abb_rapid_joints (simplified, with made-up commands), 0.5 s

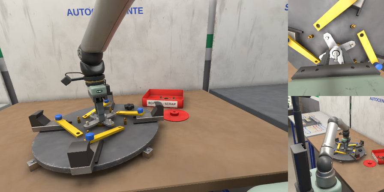R joints -52 53 -12 72 11 56 106, 489 459 69, 0 0 -100, 92 39 0, 39. Torso joints 554. Camera -4 332 287, 95 -8 -30, -9 -99 -5
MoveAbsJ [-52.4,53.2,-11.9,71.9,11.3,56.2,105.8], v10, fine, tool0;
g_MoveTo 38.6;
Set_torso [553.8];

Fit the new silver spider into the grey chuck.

MoveAbsJ [-52.4,53.2,-11.8,71.9,11.4,56.1,105.8], v10, fine, tool0;
g_MoveTo 53.6;
